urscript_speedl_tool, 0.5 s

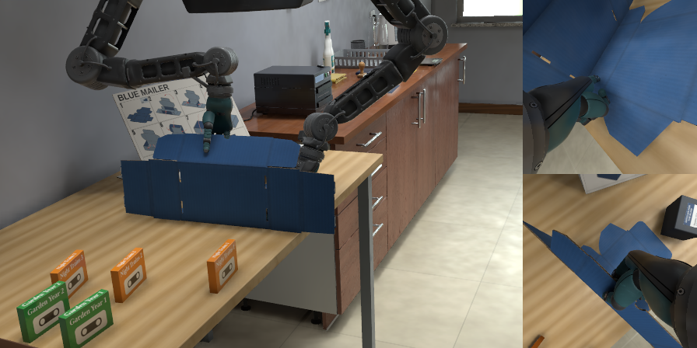R -165 466 1625, -21 69 -69, 7 71 70, 0, tips 16 34 122, 21 47 125, 4 46 124, -11 41 117. L 50 645 1634, 14 99 7, 81 -16 56, 0, tips 26 -84 87, 23 -145 96, 5 -40 64, -10 -37 58. Base. Camera 644, -2 31 95, 100 7 0

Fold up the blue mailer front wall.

speedl(in_tool([0.013, -0.132, 0.161, -0.68, -0.11, -0.01]), a=5) # right
rq_move(255) # right
set_thumb([0.000, 0.000, 0.000]) # right
set_index([0.000, 0.000, 0.000]) # right
set_middle([0.000, 0.000, 0.000]) # right
set_ring([0.000, 0.002, 0.001]) # right
speedl(in_tool([-0.057, 0.056, -0.045, 0.06, -0.05, 0.07]), a=5) # left
rq_move(255) # left
set_thumb([0.000, 0.000, 0.000]) # left
set_index([0.035, -0.010, -0.013]) # left
set_middle([0.000, 0.000, 0.000]) # left
set_ring([0.000, 0.000, 0.000]) # left
set_base([0.000, 0.000, 0.000])
